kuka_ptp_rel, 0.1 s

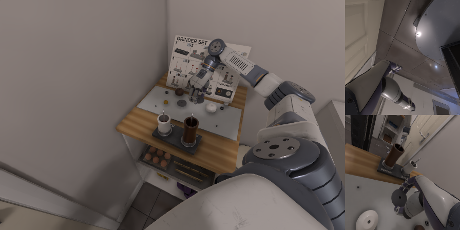R joints 41 70 -29 79 110 -101 -89, 459 -463 969, 0 0 -100, -7 100 0, 43, tips 15 17 124, 24 75 125, 6 74 125, -10 42 57, -22 42 51. L joints 20 33 -83 80 58 -92 70, 117 216 583, -98 2 -21, -19 -46 87, 96, tips 15 12 123, 21 -106 124, 4 -106 125, -13 -107 122, -28 -104 102. Torso joints 702. Base. Head -37 47. Camera 114 -48 1413, 55 -41 -73, -60 -80 0

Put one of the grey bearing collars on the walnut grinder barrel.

R: PTP_REL {A1 1.36, A2 1.29, A3 0.12, A4 3.15, A5 2.16, A6 -0.76, A7 2.98}
R: GRIP(28.2)
R: SET_ring({ring_x -0.9, ring_y 1.5, ring_z -1.2})
L: PTP_REL {A1 0.02, A2 0.14, A3 0.02, A4 0.31, A5 0.03, A6 -0.12, A7 0.13}
SET_torso({t1 -1.2})
